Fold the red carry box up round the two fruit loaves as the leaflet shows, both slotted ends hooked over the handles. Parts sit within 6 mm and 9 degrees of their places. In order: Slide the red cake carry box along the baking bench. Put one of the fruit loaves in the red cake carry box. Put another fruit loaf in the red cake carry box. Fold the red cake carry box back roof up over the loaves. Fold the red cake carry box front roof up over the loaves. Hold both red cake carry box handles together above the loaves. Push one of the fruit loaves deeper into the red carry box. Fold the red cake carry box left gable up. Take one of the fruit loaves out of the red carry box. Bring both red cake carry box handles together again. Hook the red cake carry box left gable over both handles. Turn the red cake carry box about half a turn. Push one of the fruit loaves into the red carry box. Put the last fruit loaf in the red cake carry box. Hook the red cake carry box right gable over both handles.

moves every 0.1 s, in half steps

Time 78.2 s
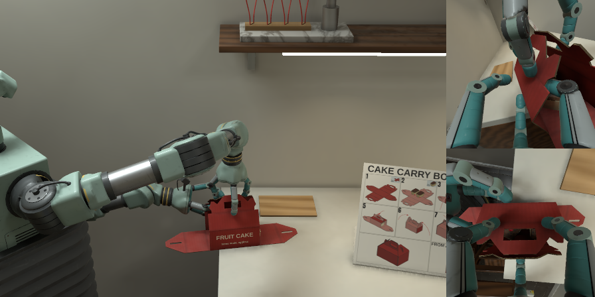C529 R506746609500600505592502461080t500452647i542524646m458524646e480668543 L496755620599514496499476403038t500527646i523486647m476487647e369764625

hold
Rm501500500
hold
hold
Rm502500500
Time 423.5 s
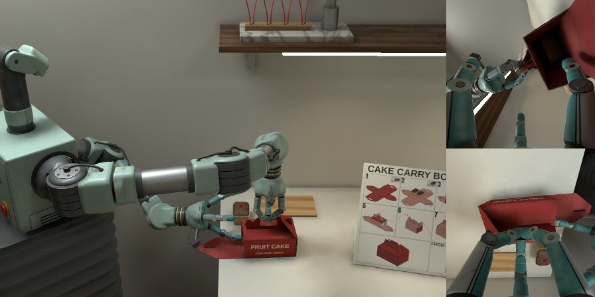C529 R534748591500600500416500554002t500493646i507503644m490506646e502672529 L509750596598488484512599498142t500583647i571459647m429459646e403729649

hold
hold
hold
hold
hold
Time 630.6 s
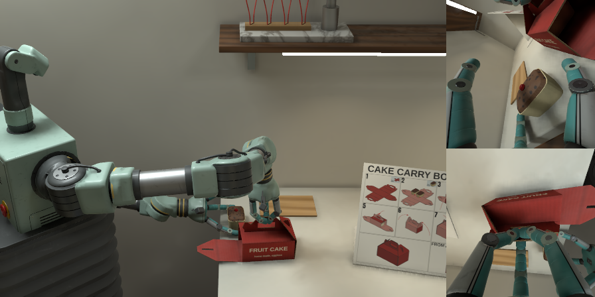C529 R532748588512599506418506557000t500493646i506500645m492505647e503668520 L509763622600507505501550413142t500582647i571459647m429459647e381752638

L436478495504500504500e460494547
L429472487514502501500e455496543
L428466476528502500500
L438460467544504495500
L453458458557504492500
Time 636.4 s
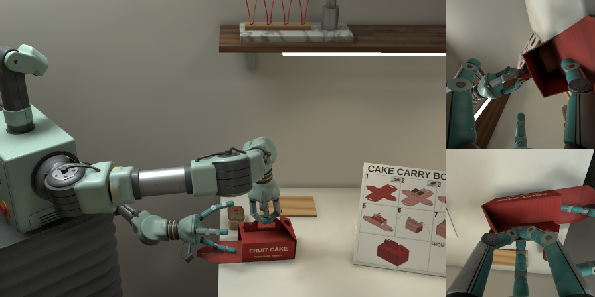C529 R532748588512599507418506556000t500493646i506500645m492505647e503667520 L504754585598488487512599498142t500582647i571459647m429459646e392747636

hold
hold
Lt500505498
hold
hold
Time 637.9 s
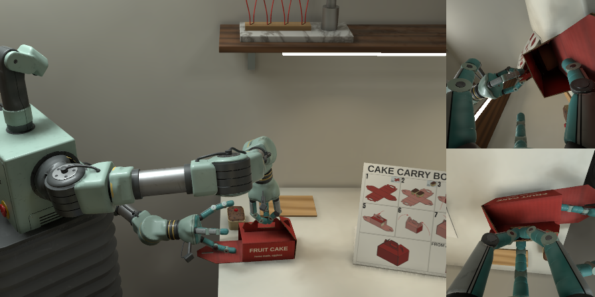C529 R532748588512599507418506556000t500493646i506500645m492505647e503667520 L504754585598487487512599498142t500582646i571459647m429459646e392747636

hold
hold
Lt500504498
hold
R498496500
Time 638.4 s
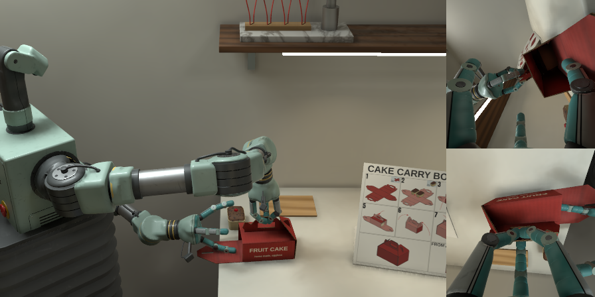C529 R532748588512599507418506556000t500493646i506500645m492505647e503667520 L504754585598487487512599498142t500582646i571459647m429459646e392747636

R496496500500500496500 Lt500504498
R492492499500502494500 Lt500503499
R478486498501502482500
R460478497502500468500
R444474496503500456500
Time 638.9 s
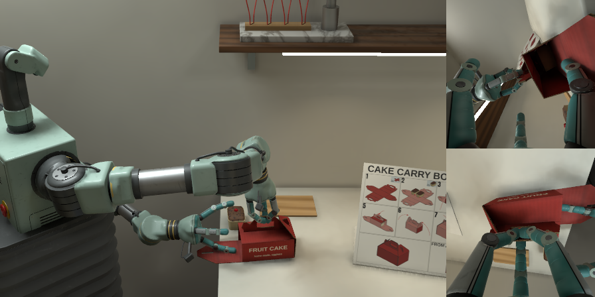C529 R530746588520598507419513557000t500493646i506500645m492505647e503665518 L504754585598488487512599498142t500581647i571459647m429459646e392747636

R434474495504500452500
R432478495506500450500
R430482495506500450500 Lt500503499
R430488495506500450500
R434492495504500452500
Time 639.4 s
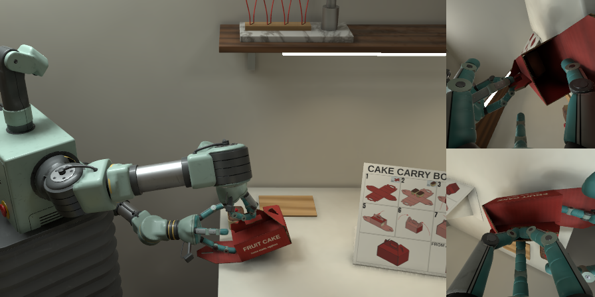C529 R518742587553584510428538558000t500493646i506500645m492505647e502660520 L504754585598488487512599498142t500582647i571459647m429459646e392747636

R464496499502500476500
R506498502500500506500e500500496
R542502503498500532500e503506460 Lt500503498
R558504504497500546500
R560508505496500550500
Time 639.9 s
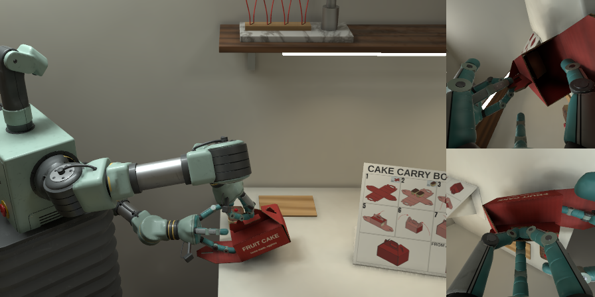C529 R518742587554584509428539558000t500493647i506500645m492505647e502660520 L504754585598488487512599498142t500581647i571459647m429459646e392746636

R560512507496500552500
R558516506496500552500
R556520506496500550500 Lt500504499
R542516505499500538500 Lt500503499
R526510504500500526500
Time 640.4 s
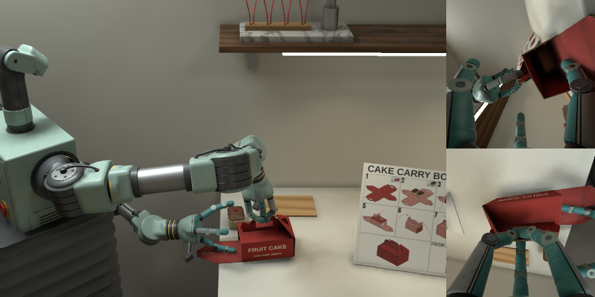C529 R531747588518598506419511557000t500493647i506500645m492505647e503665520 L504754585598488487512599498142t500581647i571459647m429459646e392746636

R512502503
hold
hold
hold
hold
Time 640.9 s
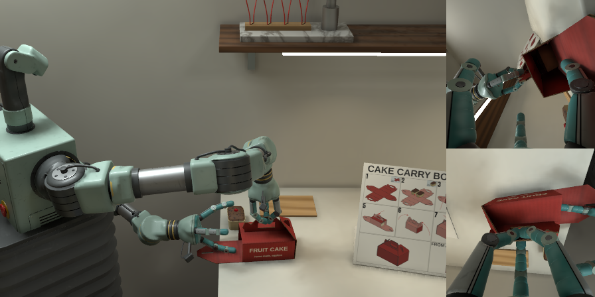C529 R532748588512599506418506557000t500493646i506500645m492505647e503666521 L504754585598488487512599498142t500581647i571459647m429459646e392746636

hold
hold
Lt500502499
hold
hold
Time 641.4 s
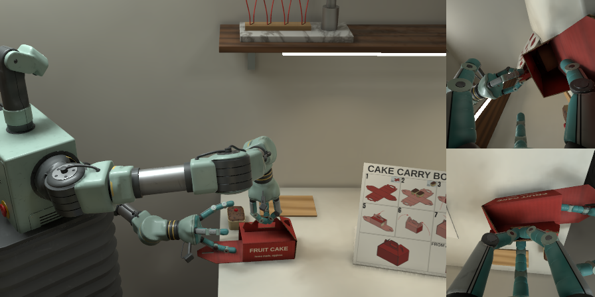C529 R532748588512599506418506557000t500493646i506500645m492505647e503666521 L504754585598488487512599498142t500580647i571459647m429459646e392747636

hold
hold
hold
hold
hold
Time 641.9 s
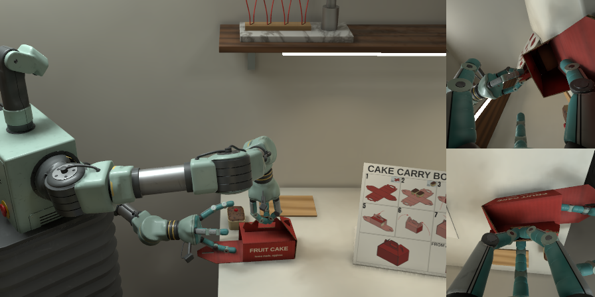C529 R532748588512599506418506557000t500493646i506500645m492505647e503666521 L504754585598488487512599498142t500580647i571459647m429459646e392747636

hold
Lt500502499
R496496500
R492494499500500496500
R480490498501500486500
R462480497502500470500
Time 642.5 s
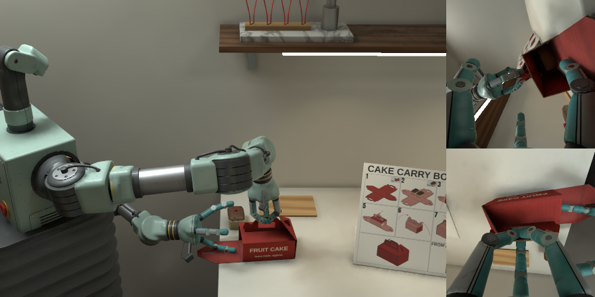C529 R532747588513599506418507557000t500493646i506500645m492505647e503666520 L504755585598488487512599498142t500579647i571459647m429459646e392747636

R444474496503500456500 Lt500502500
R434474495504500450500
R430478495506500450500
R430484495506500450500
R430488495506500450500 Lt500502499
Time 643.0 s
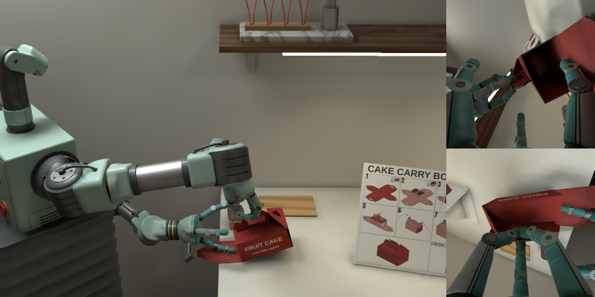C529 R521743587546589509425533558000t500493647i506500645m492505647e502660519 L504755585598488487512599498142t500580648i571459647m429459646e392747636

R430494495504500450500e492482574
R448496496503500464500e491480567
R488498499500500494500e494486522 Lt500503499
R528500502496500524500
R554502504495500542500 L498498500
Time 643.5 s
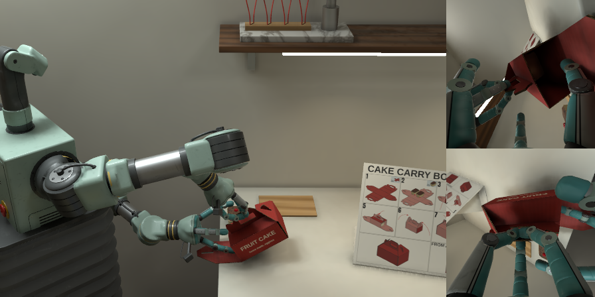C529 R515742586560579510432544558000t500493647i506500644m492505647e501656526 L504754585598488487512599498142t500581647i571459647m429459646e392747636

R562506505496500550500 Lt500503499
R562510505496500550500
R560516507496500552500 Lt500503498
R560520507496500554500
R552520506498500548500 Lt500504498
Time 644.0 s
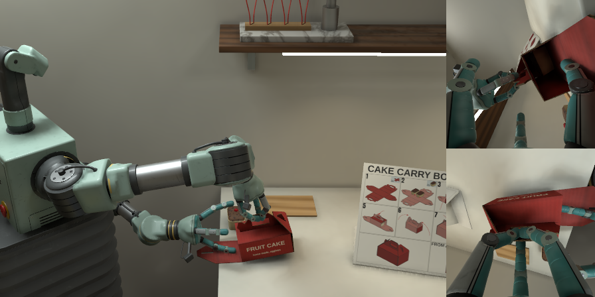C529 R528745587528596506420520557000t500493647i506500645m492505647e502660519 L504754585598488487512599498142t500580647i571459647m429459646e392747636

R536514505501498534500
R518508503502498520500
R506500502
hold
hold
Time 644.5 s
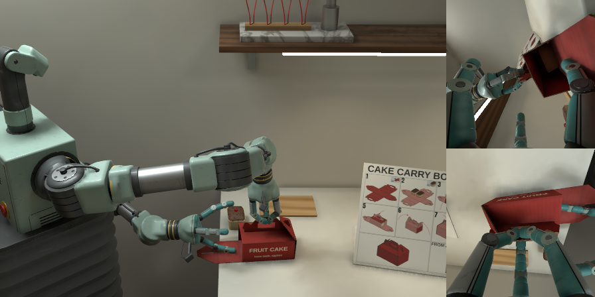C529 R532748588512599507418506557000t500493646i506500645m492505647e502664521 L504754585598488487512599498142t500581647i571459647m429459646e392747636

Lt500503499
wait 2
L496498500
L496492500
L498484498
L512480499494496500500
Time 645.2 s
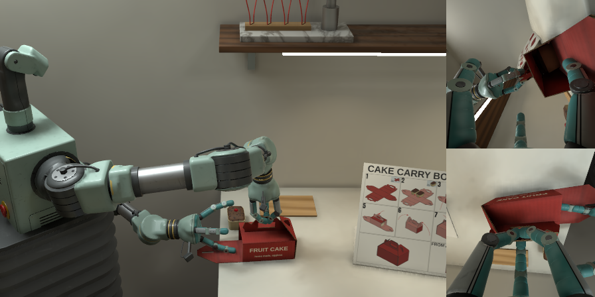C529 R532748588512599507418506557000t500493646i506500645m492505647e502664521 L504753585598488487512599498142t500584646i571459647m429459646e392747637

L530478498488494499500t500501500
L548482498482492497500t500499500e539490457
L556488498480490496500t500498501e546486447
L560492499482490497500
L556496500486492499500
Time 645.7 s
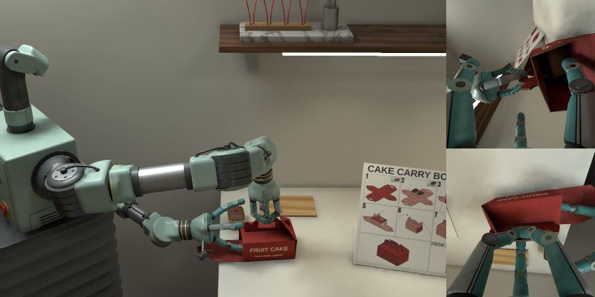C529 R532748588512599507418506557000t500493646i506500645m492505647e502664521 L515751585599485494514598487142t500582647i571459647m429459646e399745629

L554496500
L550496502496498500500
L548496502
L544498503
L534498503
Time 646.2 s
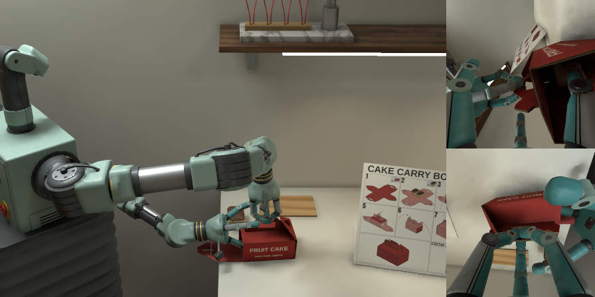C529 R532748588512599507418506557000t500493646i506500645m492505647e502664521 L525751585599484496515598485142t500582647i571459647m429459646e407740621

L524496504
L514496505
L510496507
L507496509
L508496507
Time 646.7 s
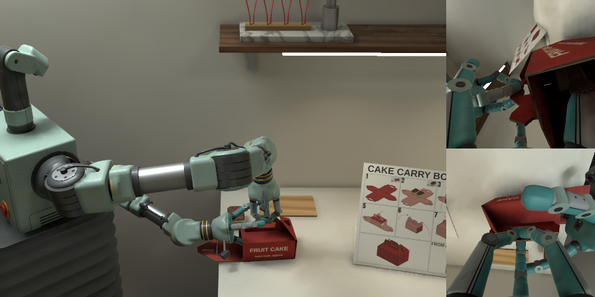C529 R532748588512599507418506557000t500493646i506500645m492505647e502664521 L529751587599485496514598485142t500582647i571459647m429459646e410738618

L506496506
hold
L500496504t500500499
hold
hold
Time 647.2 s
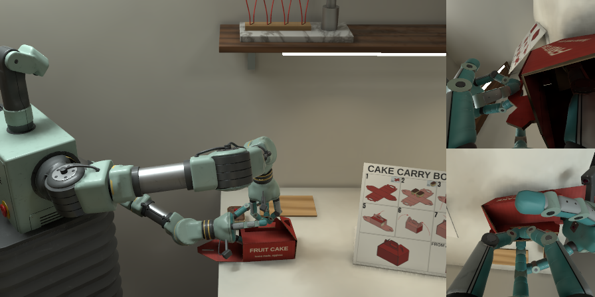C529 R532748588512599507418506557000t500493646i506500645m492505647e502664521 L530752587599485496514598485142t500582646i571459647m429459646e411737618

hold
L496494500
Le510490499
Lt500499501e514484503
hold
Le514484501
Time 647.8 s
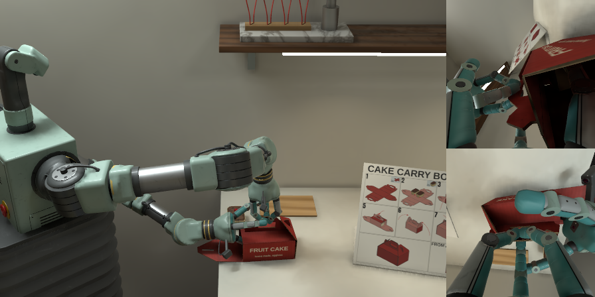C529 R532748588512599507418506557000t500493646i506500645m492505647e502664521 L530751587599485496514598485142t500582646i571459647m429459646e412735618

L498496502500498500500
L502496504502496498500
L504496504502494498500
L504494504504492498500
L504494504504492500500
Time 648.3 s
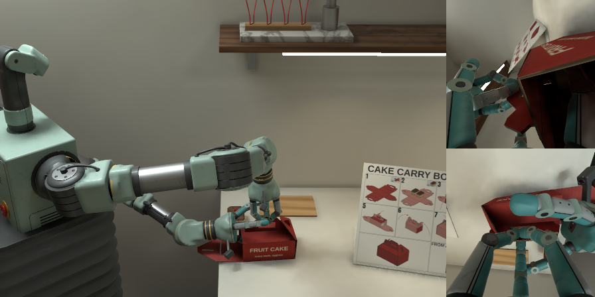C529 R532748588512599507418506557000t500493646i506500645m492505647e502664521 L531752588599484499515598486142t500582647i571459647m429459646e414734617

L494494502504494500500
L480494500504496500500
L462494499506500498500
L444494496508502499500
L434494497512504499500
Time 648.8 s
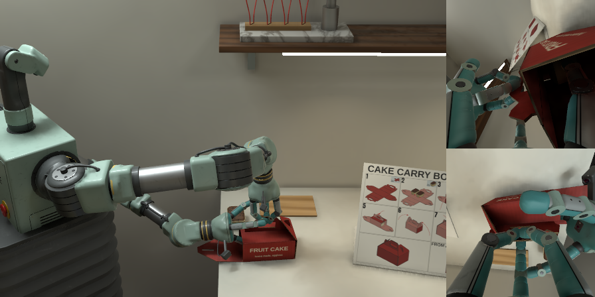C529 R532748588512599507418506557000t500493646i506500645m492505647e502664521 L527751588599485500515598490142t500581647i571459647m429459646e410737620

L426494496514506499500t500501500e459522565
L432494499514508499500e465514560
L444494498512508499500
L462494499508504499500
hold
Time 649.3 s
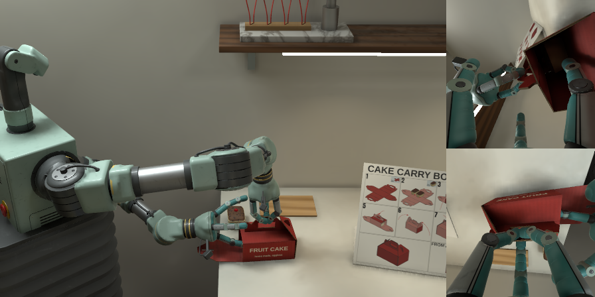C529 R532748588512599507418506557000t500493646i506500645m492505647e502664521 L515751587599485495515599498142t500583647i571459647m429459646e403740631

hold
hold
hold
hold
hold
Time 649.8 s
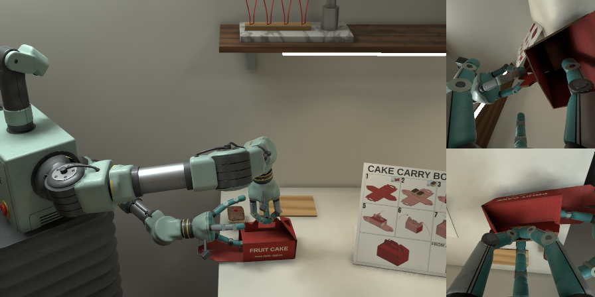C529 R532748588512599507418506557000t500493646i506500645m492505647e502664521 L515751587599484495516599499142t500583647i571459647m429459646e402741632

hold
hold
hold
hold
hold
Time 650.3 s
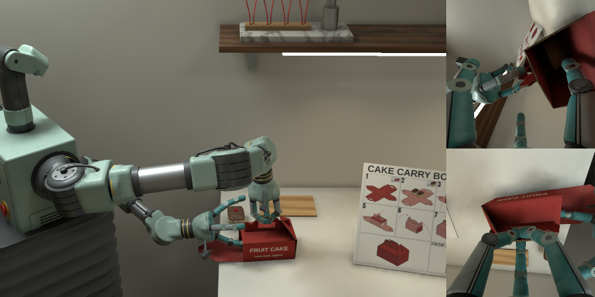C529 R532748588512599507418506557000t500493646i506500645m492505647e502664521 L515751587599484495516599499142t500583647i571459647m429459646e402741632

hold
hold
hold
hold
hold
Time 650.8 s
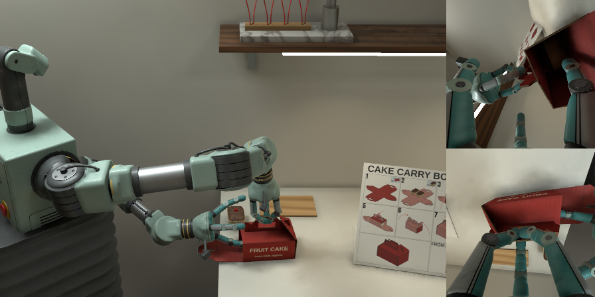C529 R532748588512599507418506557000t500493646i506500645m492505647e502664521 L515751587599484495516599499142t500583647i571459647m429459646e402741632

hold
hold
hold
L494496500t500499500m501500500
L478496500t500490500i492504500m508505500
